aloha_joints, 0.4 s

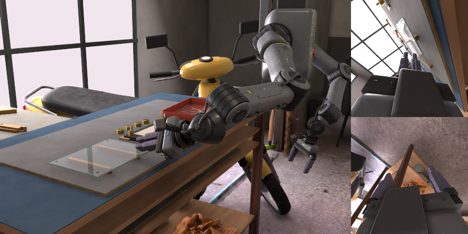R joints -56 26 -61 109 60 -26 141, -67 -121 581, 30 0 -95, -73 65 -23, 94. L joints -45 59 71 56 -72 36 -109, 285 791 927, 92 -16 -35, -15 69 -71, 10. Torso joints 327. Base. Camera -167 1670 1260, 36 -90 -25, -93 -37 0
[-0.782, 1.021, 1.244, 0.978, -1.255, 0.630, -1.908, 0.11, -0.971, 0.461, -1.070, 1.895, 1.039, -0.446, 2.468, 1.00, 0.327, 0.000, 0.000, 0.000]

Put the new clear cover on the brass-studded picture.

[-0.694, 0.946, 1.126, 0.918, -1.186, 0.817, -1.320, 0.11, -0.970, 0.460, -1.070, 1.892, 1.037, -0.446, 2.470, 1.00, 0.328, 0.000, 0.000, 0.000]
